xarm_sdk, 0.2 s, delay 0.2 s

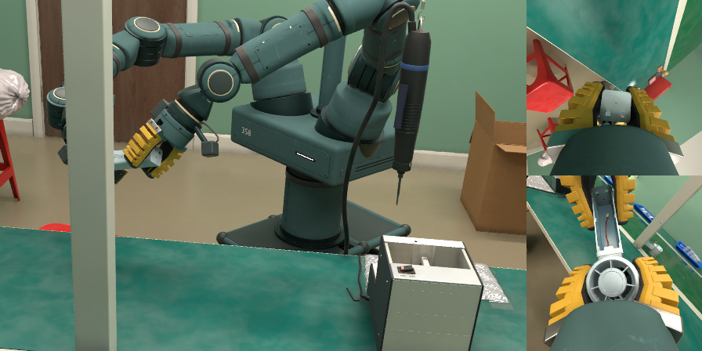R 732 110 134, 13 95 -29, 80 8 60, 51. L 701 190 163, 61 -27 -75, 79 8 61, 27. Camera 1327 1143 615, -64 -67 -38, -74 67 7
right.set_servo_cartesian([732.4, 110.3, 134.5, 115.7, -48.4, 152.6])
right.set_gripper_position(497)
left.set_servo_cartesian([701.2, 189.6, 162.7, 140.9, 15.4, 83.9])
left.set_gripper_position(260)

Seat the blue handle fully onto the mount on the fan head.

right.set_servo_cartesian([731.4, 111.4, 135.2, 115.6, -48.4, 152.9])
right.set_gripper_position(397)
left.set_servo_cartesian([703.2, 186.7, 161.4, 141.3, 15.7, 83.0])
left.set_gripper_position(50)
